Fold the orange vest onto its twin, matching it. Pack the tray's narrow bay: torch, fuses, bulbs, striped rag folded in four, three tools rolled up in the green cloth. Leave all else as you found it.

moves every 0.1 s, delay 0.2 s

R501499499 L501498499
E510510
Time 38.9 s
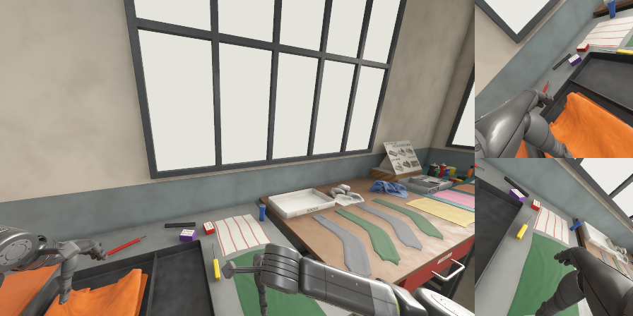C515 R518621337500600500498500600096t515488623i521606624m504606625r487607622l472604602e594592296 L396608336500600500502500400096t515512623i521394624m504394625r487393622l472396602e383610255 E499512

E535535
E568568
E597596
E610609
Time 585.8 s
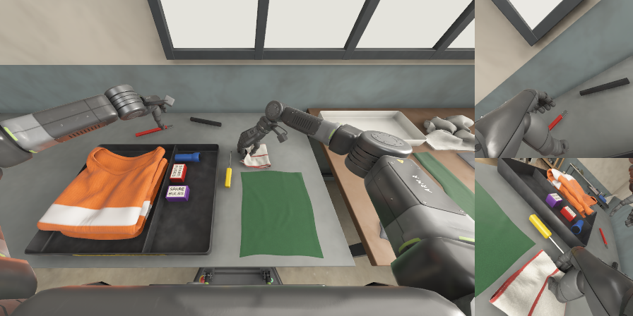C553 R515637357504600501403504478002t517543620i520560623m505560624r487562622l473563609e583574306 L427604376497598521516521404071t515496624i521410625m504410625r487410622l472408608e381554282 E500550

Rt499499501i500497500m500498500r500497500l500497500
Rt499497501i500499500
Rt499496501
Rt499496502i500501500m500499500l500499500
Rt499495502
R502504498t499495502i500502501m500500501
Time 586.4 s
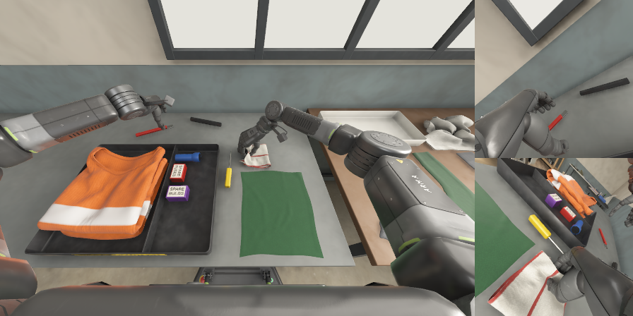C553 R514637357504600501403504478005t516540622i521560624m504559625r487556622l472558609e583574306 L427604376497598521516521404071t515496624i521410625m504410625r487410622l472408608e381554282 E500550

Rt499494502
Rm500501500
Rr500499500
hold
Rt500499501i500499500m500499500
Rt501512496i500492498m500495499
R502504499t503527487i500484494m500491496
R502503499t505536478i499478490m501488494r500499500l500499500
Rt505536478
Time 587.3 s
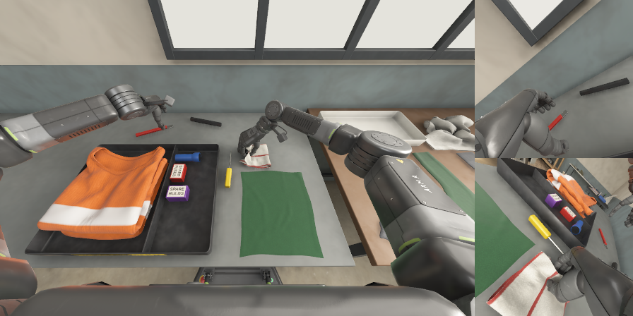C553 R515637357504600501403504478003t516540622i521558625m504558625r487556622l472558609e583574306 L427604376497598521516521404071t515496624i521410625m504410625r487410622l472408608e381554282 E500550

Ri498478490m500488495r500498500l500498500
Rt505536478
Ri498477489m500487494r500497499l500498500
Rt506537477i499476489m502486494
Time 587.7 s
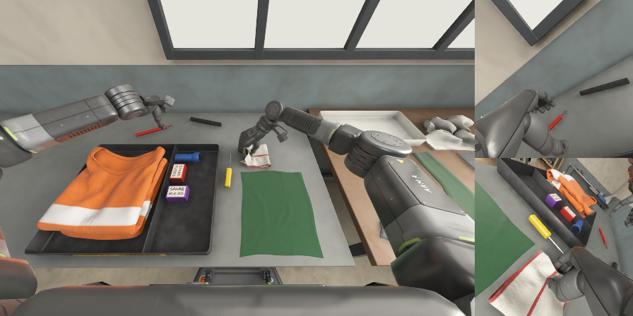C553 R515637357504600501403504478001t516542622i521559625m503557625r487555622l472556609e583574306 L427604376497598521516521404071t515496624i521410625m504410625r487410622l472408608e381554282 E500550

hold
Rl500499500
hold
Ri499475489
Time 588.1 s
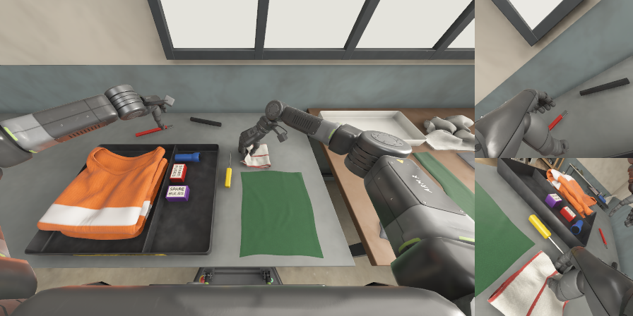C553 R515637357504600501403504478001t516541622i520558625m506557625r487553621l472554609e583574306 L427604376497598521516521404071t515496624i521410625m504410625r487410622l472408608e381554282 E500550

hold
Rr501498500
Rm499486493
Ri500475488l501499500
Rt506538476
hold
R501499499500500500500
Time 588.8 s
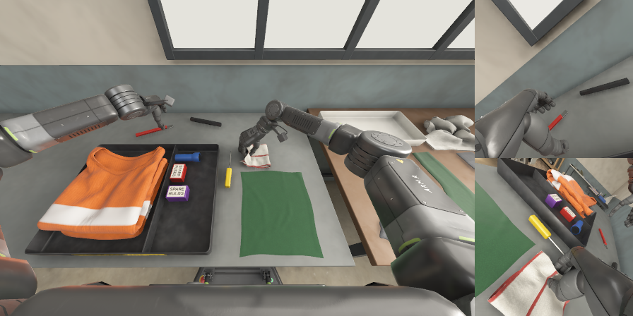C553 R515637357504600501403504478001t516541622i520558625m504556625r488552622l472553610e583574306 L427604376497598521516521404071t515496624i521410625m504410625r487410622l472408608e381554282 E500550

hold
R501501498
R501499498
R501495498
R501491499
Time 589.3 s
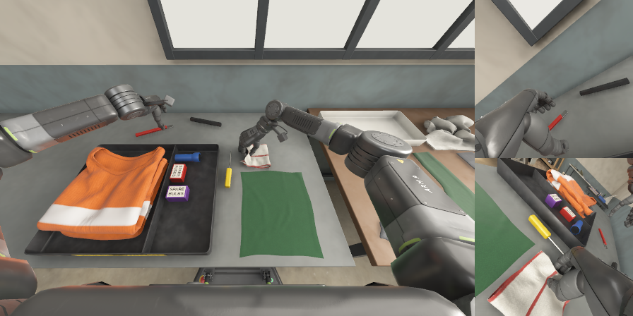C553 R515637357504600501403504478001t516541622i521558625m504556625r488552622l473553609e583574306 L427604376497598521516521404071t515496624i521410625m504410625r487410622l472408608e381554281 E500550

R501488499
R501488499
R501487499
R501488499
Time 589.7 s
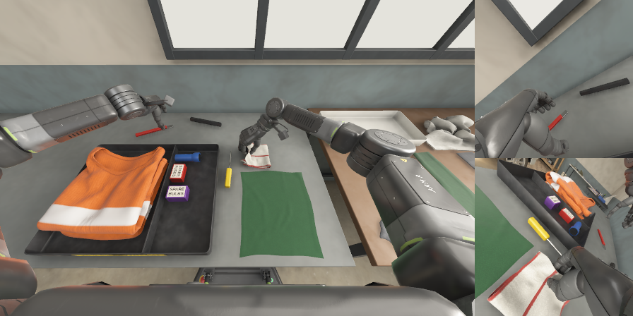C553 R515633356504600501403504478001t516541622i521558625m504556625r488552622l473553609e584573306 L427604376497598521516521404071t515496624i521410625m504410625r487410622l472408608e381554281 E500550

R501489499
R500492499
R500494499
hold
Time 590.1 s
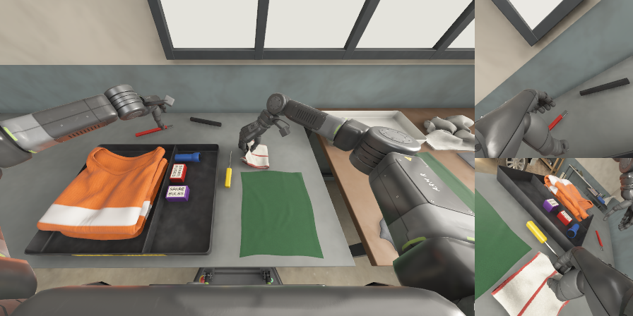C553 R515630356504600501403504478001t516541622i521558625m504556625r488552622l473553609e585571306 L427604376497598521516521404071t515496624i521410625m504410625r487410622l472408608e381554281 E500550

R501498499
hold
hold
R501495499
R501490499
